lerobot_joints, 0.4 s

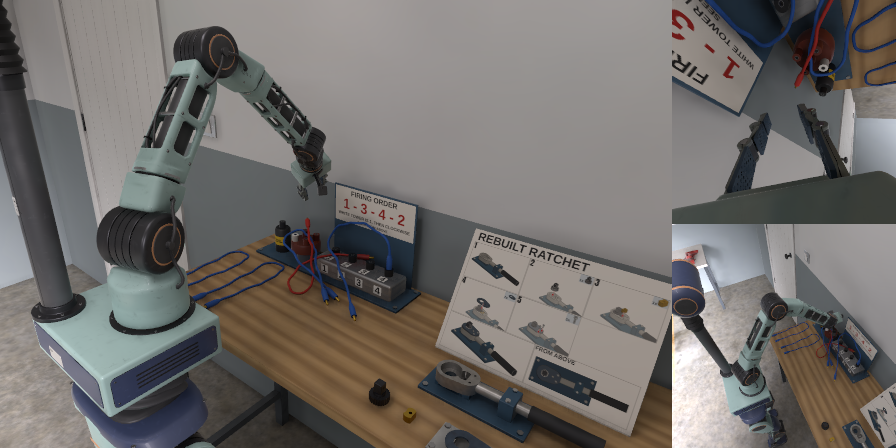R joints -18 32 -15 104 90 31 33, 671 193 258, 56 49 -67, -83 33 -45, 49. Torso joints 452. Base. Camera -338 -742 737, 70 59 -40, 65 -76 1
{"j1.pos": -18.4, "j2.pos": 31.9, "j3.pos": -15.0, "j4.pos": 103.8, "j5.pos": 90.1, "j6.pos": 31.2, "j7.pos": 33.3, "grip.pos": 36, "t1.pos": 451.9, "forward.pos": 0.0, "left.pos": 0.0, "turn_left.pos": 0.0}

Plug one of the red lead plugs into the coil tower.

{"j1.pos": -12.9, "j2.pos": 37.2, "j3.pos": -9.0, "j4.pos": 105.1, "j5.pos": 111.9, "j6.pos": 39.3, "j7.pos": 30.1, "grip.pos": 36, "t1.pos": 451.9, "forward.pos": -0.1, "left.pos": -0.1, "turn_left.pos": 0.0}
